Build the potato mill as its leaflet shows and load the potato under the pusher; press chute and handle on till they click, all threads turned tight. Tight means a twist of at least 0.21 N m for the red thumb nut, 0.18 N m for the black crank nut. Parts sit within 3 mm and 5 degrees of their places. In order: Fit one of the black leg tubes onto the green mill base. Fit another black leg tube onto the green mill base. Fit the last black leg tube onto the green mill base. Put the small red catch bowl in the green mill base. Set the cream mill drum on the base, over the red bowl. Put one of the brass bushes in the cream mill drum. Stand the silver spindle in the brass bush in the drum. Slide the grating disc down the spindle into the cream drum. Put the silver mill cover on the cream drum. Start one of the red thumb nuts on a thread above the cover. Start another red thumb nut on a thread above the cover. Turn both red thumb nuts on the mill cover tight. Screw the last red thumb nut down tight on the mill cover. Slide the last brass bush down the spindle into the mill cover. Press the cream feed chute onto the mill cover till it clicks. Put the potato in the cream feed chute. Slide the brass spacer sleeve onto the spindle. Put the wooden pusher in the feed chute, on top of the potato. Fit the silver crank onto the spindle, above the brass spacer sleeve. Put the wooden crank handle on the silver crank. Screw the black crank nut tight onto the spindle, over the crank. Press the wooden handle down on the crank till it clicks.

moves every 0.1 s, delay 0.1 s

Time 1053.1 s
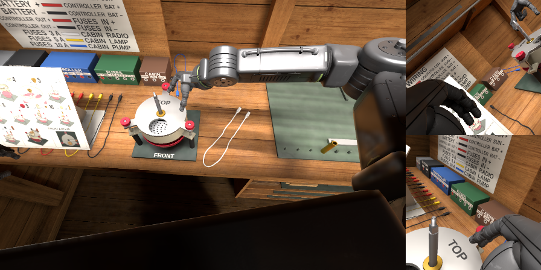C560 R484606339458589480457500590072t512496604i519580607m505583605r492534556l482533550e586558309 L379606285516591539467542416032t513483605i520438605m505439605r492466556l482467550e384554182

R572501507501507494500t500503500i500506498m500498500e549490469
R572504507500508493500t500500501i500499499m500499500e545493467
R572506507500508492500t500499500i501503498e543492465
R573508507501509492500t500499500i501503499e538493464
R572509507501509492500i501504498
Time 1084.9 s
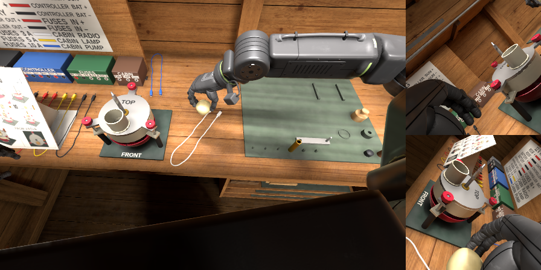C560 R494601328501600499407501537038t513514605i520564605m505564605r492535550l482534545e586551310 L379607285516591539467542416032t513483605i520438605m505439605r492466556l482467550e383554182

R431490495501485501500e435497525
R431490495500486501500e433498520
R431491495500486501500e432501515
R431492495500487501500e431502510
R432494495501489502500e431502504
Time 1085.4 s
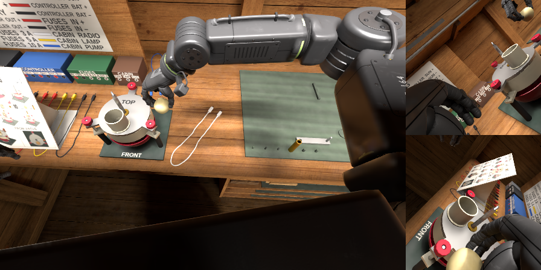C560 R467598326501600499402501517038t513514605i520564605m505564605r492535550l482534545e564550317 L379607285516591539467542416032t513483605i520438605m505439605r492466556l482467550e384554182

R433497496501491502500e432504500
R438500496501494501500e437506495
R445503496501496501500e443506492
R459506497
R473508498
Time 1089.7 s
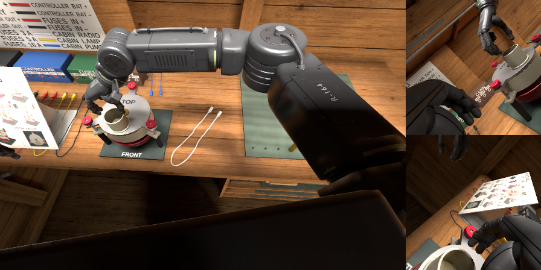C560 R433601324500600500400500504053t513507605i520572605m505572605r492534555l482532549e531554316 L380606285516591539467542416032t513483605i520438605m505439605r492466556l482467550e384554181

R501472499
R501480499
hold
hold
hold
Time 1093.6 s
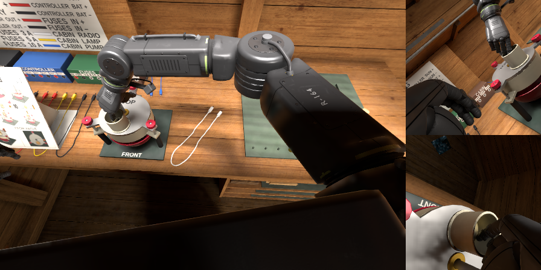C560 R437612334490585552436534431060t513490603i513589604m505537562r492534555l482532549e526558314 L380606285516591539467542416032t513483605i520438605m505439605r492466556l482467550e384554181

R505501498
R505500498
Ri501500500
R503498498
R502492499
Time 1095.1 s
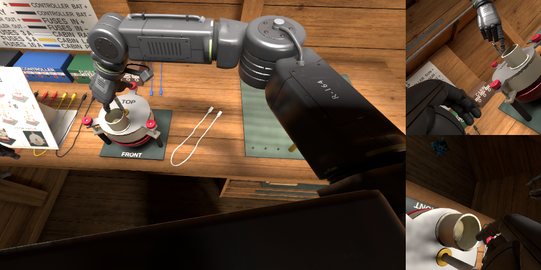C560 R438600333490585551436534431061t513490603i513589604m505537562r492534555l482533549e528552315 L380606285516591539467542416032t513483605i520438605m505439605r492466556l482467550e384554181

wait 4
R501499499
R498496499499497501500
R495495500498494501500
R494503500497493501500
R495513499497493501500
R497521499
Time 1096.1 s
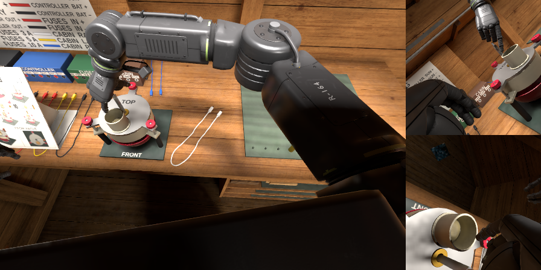C560 R436601333486586548441532426061t513490603i513589604m505537562r492534555l482533549e526554314 L380606285516591539467542416032t513483605i520438605m505439605r492466556l482467550e384554182

R499524499e495511498
R501523499 Le499498501
R501520499
R501516499
R501512499
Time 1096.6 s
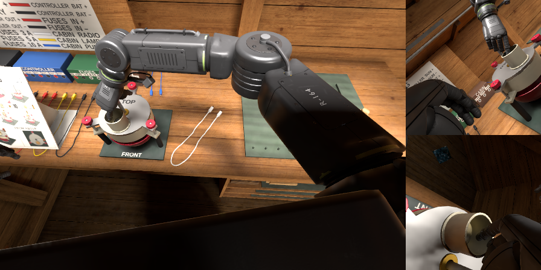C560 R436610334485587547442531424061t513490603i513589604m505537562r492534555l482533549e525558314 L380606285516591539467542416032t513483605i520438605m505439605r492466556l482467550e384554182

R502507499
R504503499
R505500499
R505499499
R505499499
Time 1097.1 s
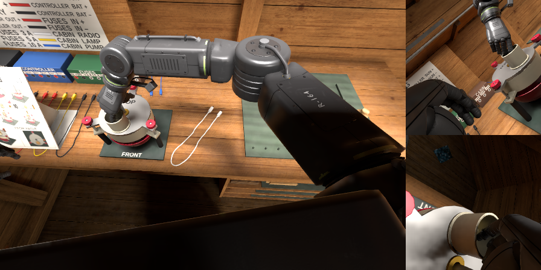C560 R436613333484587547442531424061t513490603i513589604m505537562r492534555l482533549e526560314 L380606285516591539467542416032t513483605i520438605m505439605r492466556l482467550e384554182

R504499499
hold
R502498499
R502492499
R502485499i500499500
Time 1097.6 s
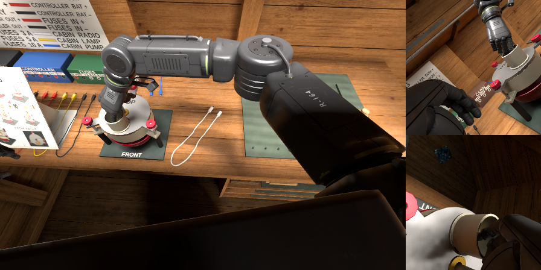C560 R437612333484587547442531424061t513490603i513589604m505537562r492534555l482533549e527559314 L380606285516591539467542416032t513483605i520438605m505439605r492466556l482467550e384554182

R502476499
R502471499
R501473499i500501500
R501478499
R501487499
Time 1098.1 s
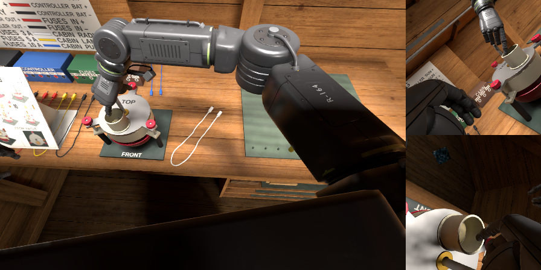C560 R437603333484587547442531424061t513490603i513589604m505537562r492534555l482533549e527555315 L380606285516591539467542416032t513483605i520438605m505439605r492466556l482467550e384554182

hold
hold
hold
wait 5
R499495498503499499500
R497492497506497497500
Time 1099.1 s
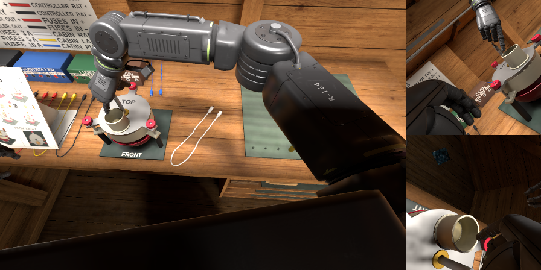C560 R437601333485587547442531424061t513490603i513589604m505537562r492534555l482533549e527554315 L380606285516591539467542416032t513483605i520438605m505439605r492466556l482467550e384554182

R495498496508496496500
R495508496508496496500
R497518496506498497500
R499524498503499498500
R501524499
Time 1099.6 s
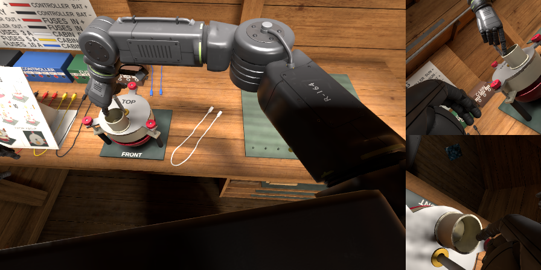C560 R435604333487583555447541425061t513490603i513589604m505537562r492534555l482533549e524554314 L380606285516591539467542416032t513483605i520438605m505439605r492466556l482467550e384554182

R502522499
R502517498
R501512498e497503499
R502506499e500502499
R503502499
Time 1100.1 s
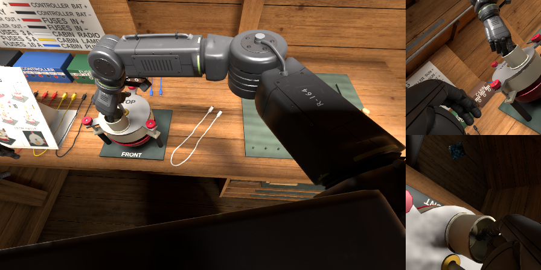C560 R435611333487583555448541425061t513490603i513589604m505537562r492534555l482533549e523557313 L380606285516591539467542416032t513483605i520438605m505439605r492466556l482467550e384553182

R504500499
R505500500
R505500500
R505499500
hold
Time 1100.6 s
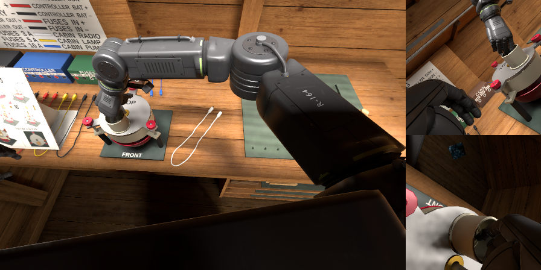C560 R436612333487583555448541425061t513490603i513589604m505537562r492534555l482533549e524558314 L380607285516591539467542416032t513483605i520438605m505439605r492466556l482467550e384554182

R503498499
R502492499
R501485499i500499500
R501476499
R501471498
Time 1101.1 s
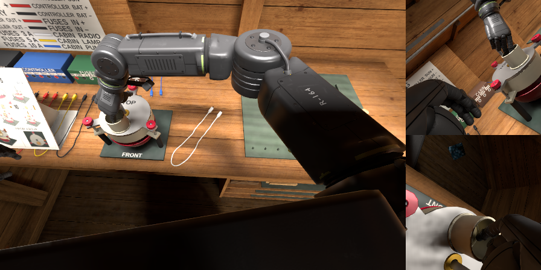C560 R437609333487583555448541425060t513490603i513588604m505537562r492534555l482533549e525557314 L380607285516591539467542416032t513483605i520438605m505439605r492466556l482467550e384554182

R501473498i500501500
R501478499
R501487499
hold
hold
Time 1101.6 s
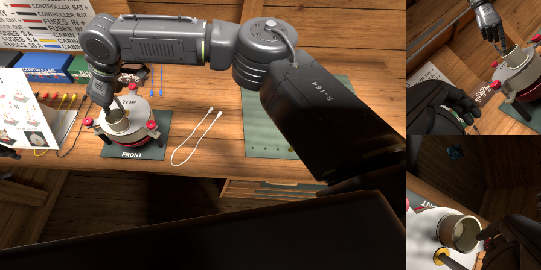C560 R437601333487583555448541425061t513490603i513589604m505537562r492534555l482533549e525552314 L380607285516591539467542416032t513483605i520438605m505439605r492466556l482467550e384554182

hold
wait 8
R511496498t500511502i500495502
R522494497499502501500t500517502i500489502
R539494496497506502500t500516501i500489501
R554498495494511503500t500512500i500488500
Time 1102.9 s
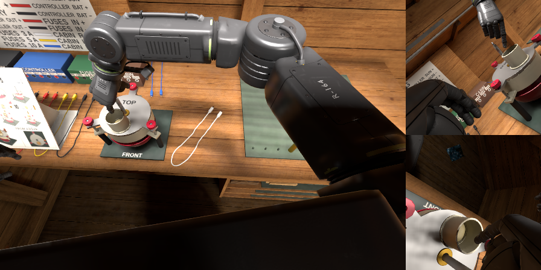C560 R441599332487583555447541426045t513501605i513581606m505537562r492534555l482533549e528552315 L380607285516591539467542416032t513483605i520438605m505439605r492466556l482467550e384554182

R563501494491515504500t500510500i500490500
R565504494489518504500i500489500e568506505
R562505494488520504500t500506500i500490500e565507500
R558506494487521504500t500502500i500496500e561505496
R555506494487521504500t500502500i500496500e558509492
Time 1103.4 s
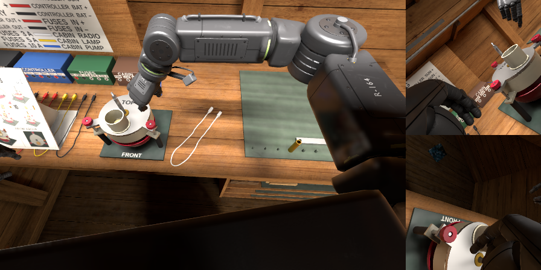C560 R465600330493588546429528436024t513514605i513565606m505537562r492534555l482533549e553553318 L380607285516591539467542416032t513483605i520438605m505439605r492466556l482467550e383554182

R552506495487521505500t500503499i500495499e554508489
R550506495487521505500t501515497i502482496m500500498r500500498l501501499
R549506496487521505500t500501500i499500500m500500501r500500501l501500501
R547507496487521505500i499505501m500500501r500500501
R546507496488520505500t499493501l500500501
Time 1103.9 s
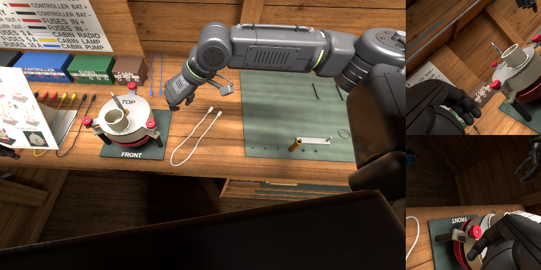C560 R486603328498595531411512457012t513521604i513556605m505537562r492533555l482533550e577556313 L379606285516591539467542416032t513483605i520438605m505439605r492466556l482467550e383554182

R545507496488520504500
R544507496488520504500
R543507497488521505500
R543507497488521505500
R543508496488521505500
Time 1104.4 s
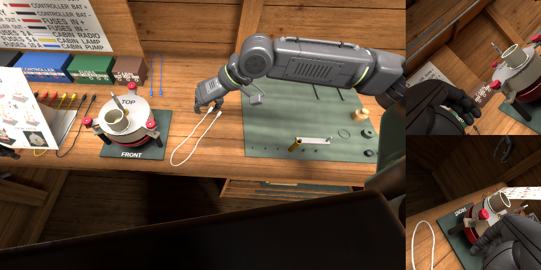C560 R506606326497599513401499487021t513516604i513563605m505537563r492534556l482533550e599560300 L379606285516591539467542416032t513483605i520438605m505439605r492466556l482467550e383554182

R543508496488520505500e535499466
R543508496488520505500e534497464
R544508497488520505500e530496464
R544509497488520504500
R544509496488520504500
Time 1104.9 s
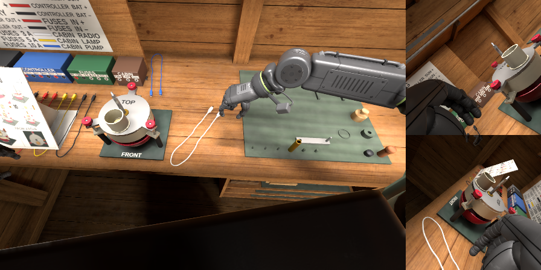C560 R523610324491600497402492518021t513516604i513563605m505537563r492534556l482533550e613559285 L379606285516591539467542416032t513483605i520438605m505439605r492466556l482467550e383554182

R544510496488521505500
R545510496488521505500
R546511496488521505500
R548511496488520505500
R550513495488520505500
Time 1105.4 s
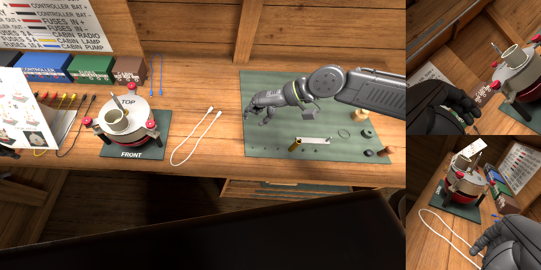C560 R540614323482597485411491545021t513516604i513563605m505537563r492534556l482533550e620558272 L379606285516591539467542416032t513483605i520438605m505439605r492466556l482467550e383554182

R552514495488520505500
R554516495489520504500
R557518495489520504500
R560521494489520504500
R562524494489519504500
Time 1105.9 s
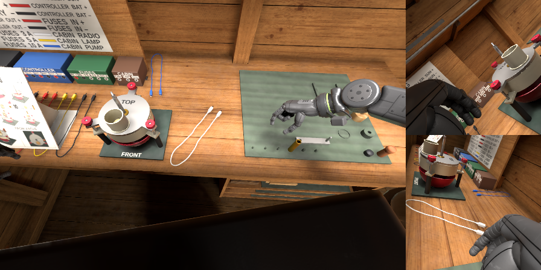C560 R564621320468592476431495572021t513516604i513563605m505537563r492534556l482533550e626553256 L379606285516591539467542416032t513483605i520438605m505439605r492466556l482467550e383554182

R557526494491515503500
R549527495494510502500
R535525496497506501500
R521521497
R510514498
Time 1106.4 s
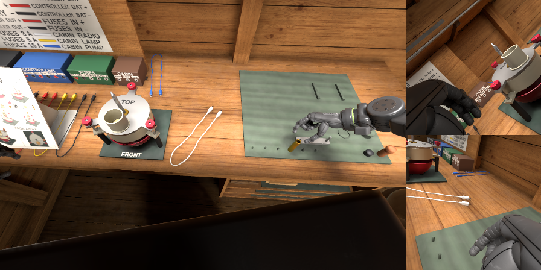C560 R582631319461588473442499582021t513516604i513563605m505537563r492534556l482533550e626552253 L379606285516591539467542416032t513483605i520438605m505439605r492466556l482467550e383554182

R504507499
hold
hold
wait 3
R499500500
hold
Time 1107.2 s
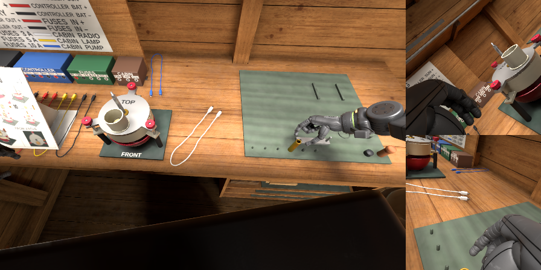C560 R583633318461588473443500582021t513516604i513563605m505537563r492534556l482533550e626553254 L379606285516591539467542416032t513483605i520438605m505439605r492466556l482467550e383554182

hold
R499499499
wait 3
R501506499
R501513499
R501519499
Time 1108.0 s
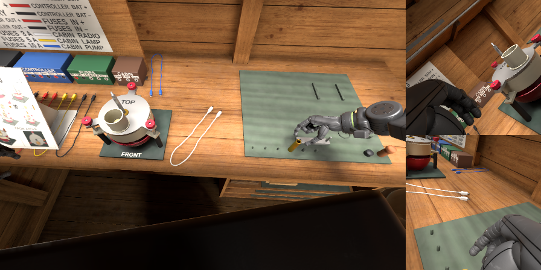C560 R583634318461588473442500582021t513516604i513563605m505537563r492534556l482533550e626553254 L379606285516591539467542416032t513483605i520438605m505439605r492466556l482467550e383554182

R501522500
R501521500
R500518500500500499500
R500512499
hold
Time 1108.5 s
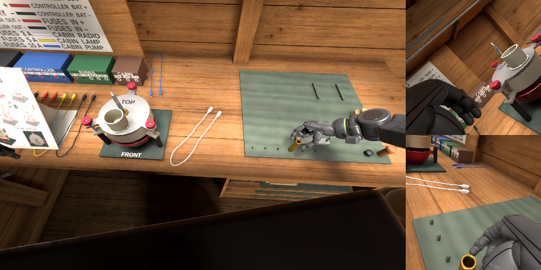C560 R583643318461588473442500582021t513516604i513563605m505537563r492534556l482533550e625557258 L379606285516591539467542416032t513483605i520438605m505439605r492466556l482467550e383554182

hold
Rt500503500i500497500
Rt500505500i500494500
hold
Rt500504500i500494500
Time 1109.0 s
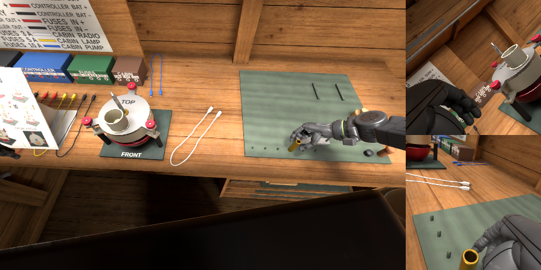C560 R583644318462588473442500582015t513520604i513558606m505537563r492534556l482533550e625557259 L379606285516591539467542416032t513483605i520438605m505439605r492466556l482467550e383554182

Rt500504500i500494500
Ri500494500
Rt500504500i501494500
Rt500504500
Rt500502500i501496499
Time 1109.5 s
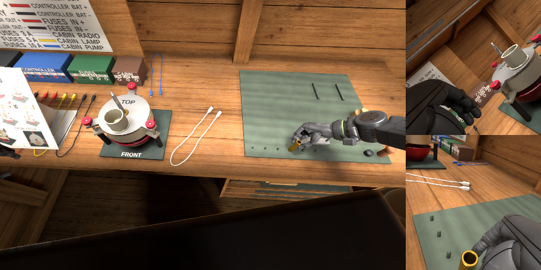C560 R583644318462588473442500582008t513524605i513552606m505537563r492534556l482533550e625557259 L379606285516591539467542416032t513483605i520438605m505439605r492466556l482467550e383554182

Rt500505498i501493497m500500498r500500498l500500498
R500498499m500500497
R500490499t501508498i501492498r500500497
R500481499m500500497l500500498
R500476499m500500497r500500498
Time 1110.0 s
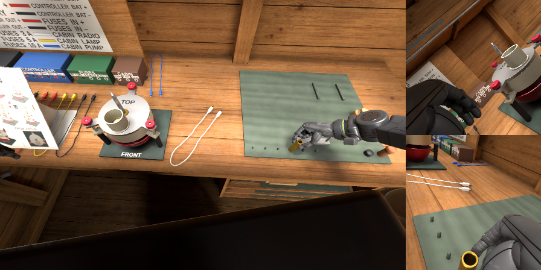C560 R583641318462588473442500582007t513524604i513551606m505537559r492534553l482533548e625556257 L379606285516591539467542416032t513483605i520438605m505439605r492466556l482467550e383554182

R500476499r500500498l500500498
R500483500m500500497
hold
Rr500501499l500501499
hold
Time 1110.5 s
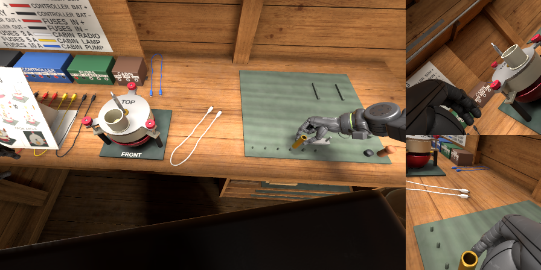C560 R583635318462588473442500582007t513524604i513551606m505537556r492533551l482533546e626553254 L379606285516591539467542416032t513483605i520438605m505439605r492466556l482467550e383554182

R500499499
hold
R497495499
R492487500r499501499
R479478502500499500500
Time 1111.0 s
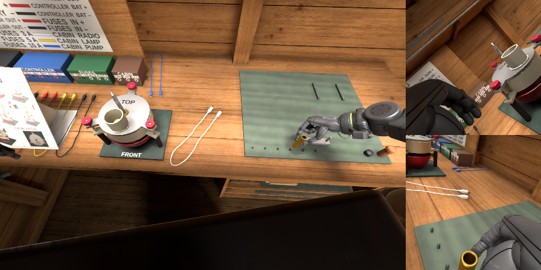C560 R583634318462588473442500582007t513524604i513551606m505537556r492534550l482534545e626553254 L379606285516591539467542416032t513483605i520438605m505439605r492466556l482467550e383554182

R464470504500498500500
R450466505500497500500
R441466506500496501500
R436468507500495501500
R434470507500495500500
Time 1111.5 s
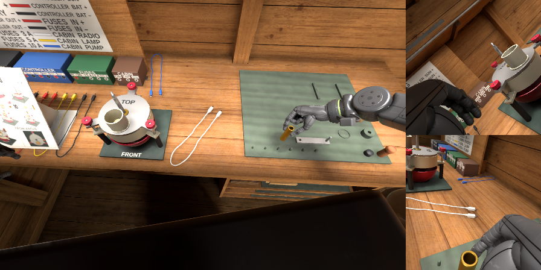C560 R565622321463588471439500580007t513524604i513551606m505537556r491535550l482534545e626552255 L379606285516591539467542416032t513483605i520438605m505439605r492466556l482467550e383554182

R434472508500495500500
R433473507500495500500e489511539
R433474507500495501500e484509544
R433475507501494501500
R433476507501494500500
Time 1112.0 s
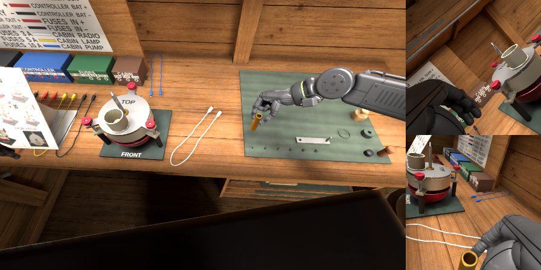C560 R535610324466588468433501574007t513524604i513551606m505537556r491535550l482534545e620558273 L379606285516591539467542416032t513483605i520438605m505439605r492466556l482467550e383554182

R432476507500493500500
R432476507500493500500
R432477507500493500500e458499554
R432478507501494500500t502507499
R432478506501494500500
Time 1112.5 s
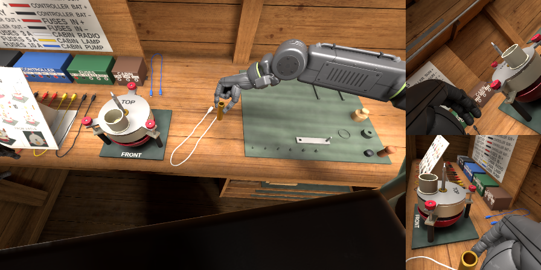C560 R506600328470589465425501567007t513524605i513551606m505537556r491535550l482534545e605559295 L379606285516591539467542416032t513483605i520438605m505439605r492466556l482467550e383554182

R432478506501494501500
R432478507500494501500
R432479507500494501500
R432480507500495500500e435490531
R432480507501495500500e435490525
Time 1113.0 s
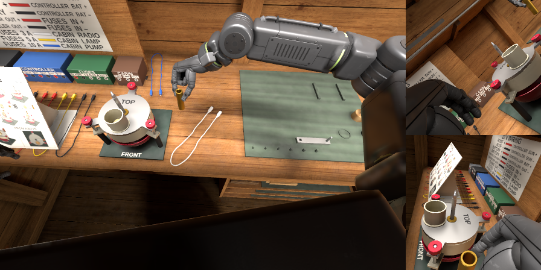C560 R478592331474589462420502559007t514524605i513551606m505537556r491535550l482534545e580557312 L379606285516591539467542416032t513483605i520438605m505439605r492466556l482467550e383554182

R432480507501495501500e432490520
R432480507501495501500e429490515
R432482507501496501500
R435483507501497501500
R441485506
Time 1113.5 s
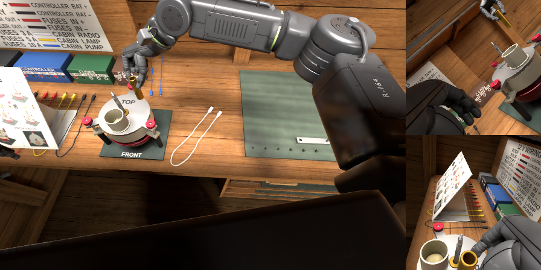C560 R449584334477589460416502553007t514524605i513551606m505537556r491535550l482534545e551553318 L379606285516591539467542416032t513483605i520438605m505439605r492466556l482467550e384554182

R451488505
R464493504
R477496502
hold
hold
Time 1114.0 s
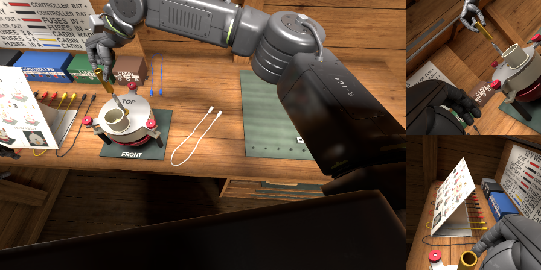C560 R434581336477589460415502553007t514524605i513551606m505537556r491535550l482534545e535552317 L380606285516591539467542416032t513483605i520438605m505439605r492466556l482467550e384553182

hold
R501499500
hold
Rt500508498
hold
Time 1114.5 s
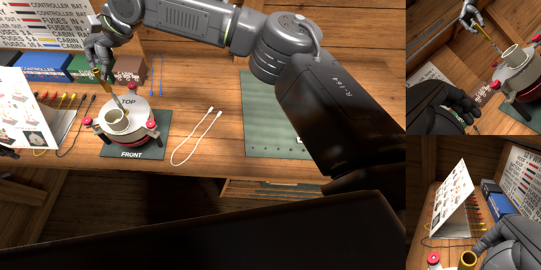C560 R433581336476589461415501553007t514524605i513551606m505537556r491535550l482534545e534552317 L380606285516591539467542416032t513483605i520438605m505439605r492466556l482467550e384553182

R503502501
R503506502
R503510502
R502512501
R502509500
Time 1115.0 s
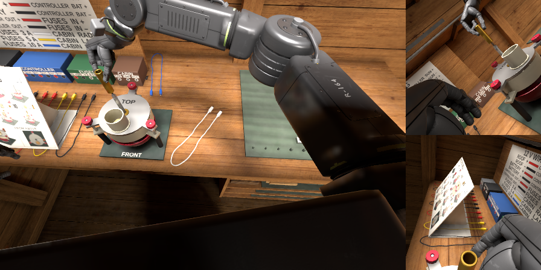C560 R434584337476589460415501553007t514524605i513551606m505537556r491535550l482534545e534553317 L380606285516591539467542416032t513483605i520438605m505439605r492466556l482467550e384553182

hold
hold
hold
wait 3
R502499498
R503499498
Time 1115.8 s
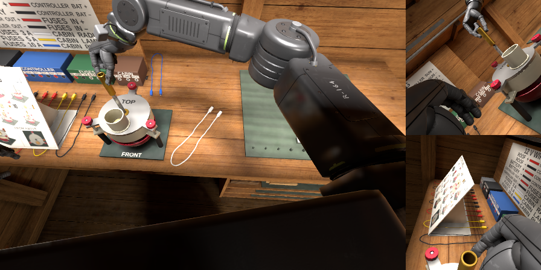C560 R434586337476589461415501553007t514524605i513551606m505537556r491535550l482534545e535554317 L380606285516591539467542416032t513483605i520438605m505439605r492466556l482467550e384553181

hold
hold
hold
hold
R500499499
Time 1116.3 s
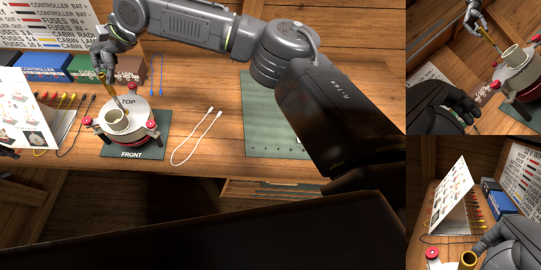C560 R434586337476589461415501553007t514524605i513551606m505537556r491535550l482534545e535554317 L380606285516591539467542416032t513483605i520438605m505439605r492466556l482467550e384553182

Re496495500
hold
R501500499
R501501499
R502503499
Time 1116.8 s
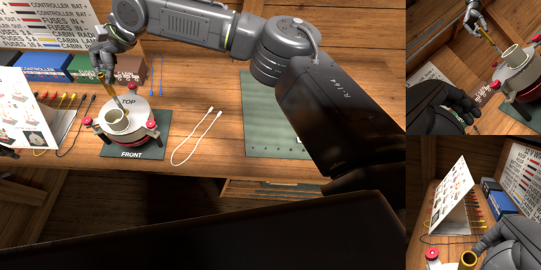C560 R434586337476589461415501553007t514524605i513551606m505537556r491535550l482534545e535553317 L380606285516591539467542416032t513483605i520438605m505439605r492466556l482467550e384553182

R502504499
R502504499
R501503499
hold
hold
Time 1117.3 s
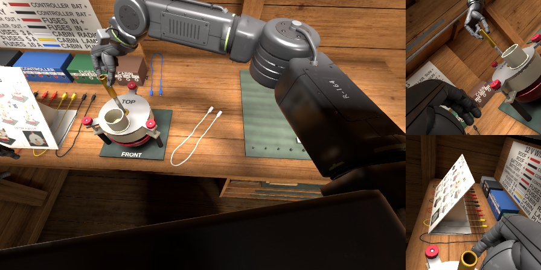C560 R434588337476589461415501553007t514524605i513551606m505537556r491535550l482534545e535554317 L380606285516591539467542416032t513483605i520438605m505439605r492466556l482467550e384553181

hold
R502504499
R502510499500500499500
R502518499
R501525499
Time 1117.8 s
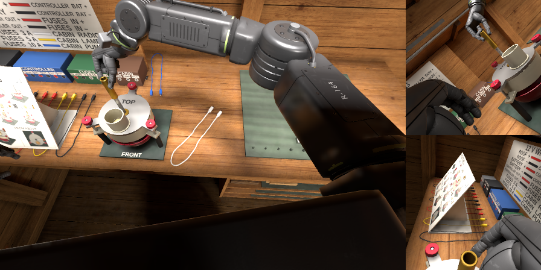C560 R434591337477589461415502553007t514524605i513551606m505537556r491535550l482534545e535556317 L380606285516591539467542416032t513483605i520438605m505439605r492466556l482467550e384553182

R501530498
R501532499
R502530498
R502525499
R502519499
